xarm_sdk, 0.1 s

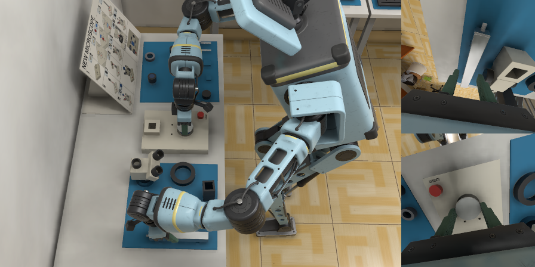R 427 53 69, 0 1 -100, 0 100 1, 56. L 450 465 67, -42 1 -91, -1 -100 0, 42. Base. Camera 370 1084 1585, 0 -55 -84, -100 -1 1
right.set_servo_cartesian([426.7, 53.3, 68.6, 179.6, 0.2, 179.8])
right.set_gripper_position(435)
left.set_servo_cartesian([449.8, 465.4, 66.8, -179.8, 24.8, -0.8])
left.set_gripper_position(321)
base.move(0.0, 0.0, 0.0)

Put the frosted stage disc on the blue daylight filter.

right.set_servo_cartesian([426.7, 53.3, 61.6, 179.7, 0.2, 179.8])
right.set_gripper_position(358)
left.set_servo_cartesian([449.6, 465.3, 66.6, -179.8, 24.8, -0.8])
base.move(0.0, 0.1, 0.0)
